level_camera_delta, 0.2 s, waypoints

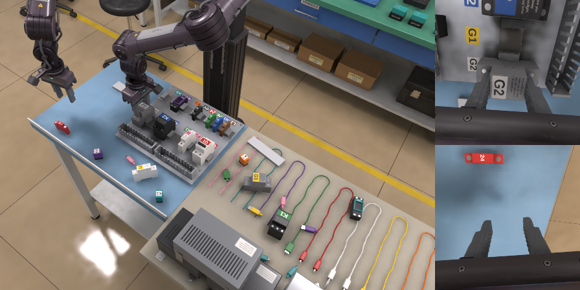R -508 928 905, 0 100 0, -92 0 38, 43. L -233 944 868, 0 100 0, -57 0 -82, 43. Base. Camera 1813, 3 80 60, 100 -4 0

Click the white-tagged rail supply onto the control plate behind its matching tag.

R500500500 L501510499500500500490 B500500500
